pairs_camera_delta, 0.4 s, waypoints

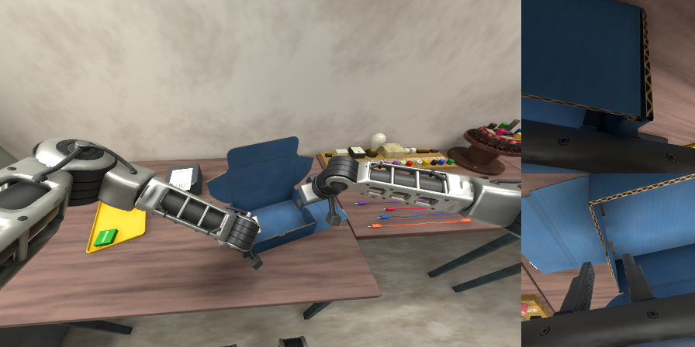R 148 90 561, -12 43 89, -94 23 -24, 36. L -75 178 558, -17 27 95, -94 23 -24, 10. Base. Camera 537, 0 -72 -69

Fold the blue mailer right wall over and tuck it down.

R: position x=+74 y=-26 z=+12 rotation rx=-11.7 ry=+2.8 rz=-3.0 grip=-36 | L: position x=-2 y=+11 z=+10 rotation rx=-0.3 ry=-0.1 rz=-0.1 grip=-10 | base forward=+0 left=+0 turn_left=+0.0
